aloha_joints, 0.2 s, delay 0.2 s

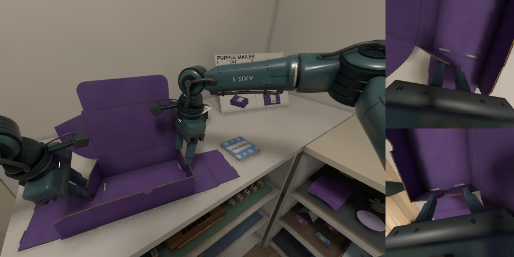R joints 115 30 -112 91 -64 74 -44, 489 -104 81, 0 15 -99, 99 14 2, 63. L joints 123 48 -124 118 -85 54 -21, 456 160 55, 29 -23 -93, -96 -10 -28, 22. Torso joints 243. Base. Camera 114 -24 394, 82 -23 -52, -27 -96 0
[2.149, 0.845, -2.164, 2.060, -1.477, 0.942, -0.362, 0.20, 1.998, 0.527, -1.961, 1.591, -1.109, 1.285, -0.772, 0.57, 0.243, 0.000, 0.000, 0.000]

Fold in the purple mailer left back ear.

[2.151, 0.713, -2.163, 2.077, -1.651, 0.899, -0.143, 0.00, 1.973, 0.522, -1.978, 1.595, -1.117, 1.273, -0.773, 0.60, 0.242, 0.000, 0.000, 0.000]
